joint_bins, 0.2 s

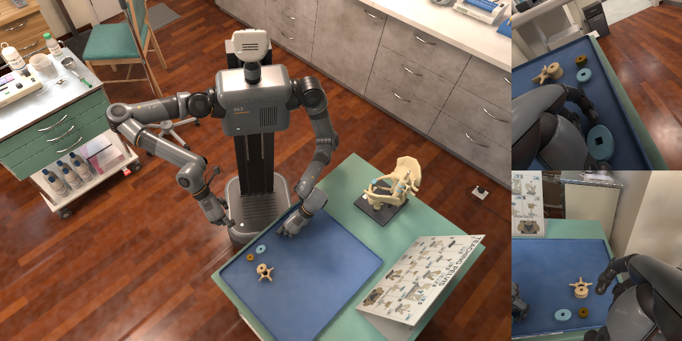R joints 44 96 -51 141 72 -38 69, 483 -145 225, -12 44 -89, 99 15 -6, 28, tips 17 16 108, 27 77 109, 6 43 74, -13 40 67. L joints 3 22 -24 115 43 -76 -9, 459 81 6, -20 -14 -97, -68 73 3, 32, tips 17 -13 110, 27 -79 111, 6 -44 75, -13 -40 67. Torso joints 663. Base. Camera 1100 -79 1389, -57 4 -82, 11 99 -3

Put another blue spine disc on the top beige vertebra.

128 128 128 128 128 128 128 73 128 128 128 128 128 128 128 128 128 128 128 128 127 128 128 128 128 129 127 84 128 128 128 128 128 128 128 128 128 128 128 128 128 128 128 128
